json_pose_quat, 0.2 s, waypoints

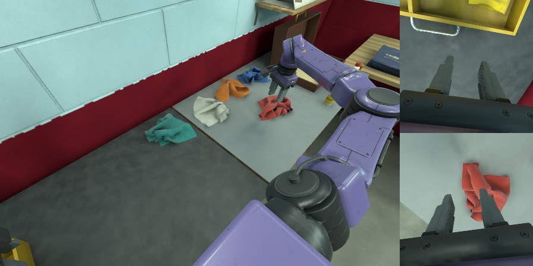R 359 -737 149, 4 -7 -100, 94 -34 6, 43. L 426 200 171, 10 0 -100, 100 0 10, 42. Base. Head -43 49. Camera 107 -54 645, 48 -45 -75, -68 -73 0
{"right": {"position": [0.359, -0.737, 0.149], "rotation": [0.039, 0.819, 0.573, -0.003], "gripper": 0.043}, "left": {"position": [0.426, 0.200, 0.171], "rotation": [0.033, 0.706, 0.706, 0.035], "gripper": 0.042}, "base": [0.000, 0.000, 0.000], "head": [-0.750, 0.851]}

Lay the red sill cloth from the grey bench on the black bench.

{"right": {"position": [0.362, -0.734, 0.138], "rotation": [0.032, 0.901, 0.432, 0.002]}, "left": {"position": [0.427, 0.200, 0.171], "rotation": [0.033, 0.708, 0.704, 0.034], "gripper": 0.041}, "base": [0.000, 0.000, -0.001], "head": [-0.746, 0.851]}
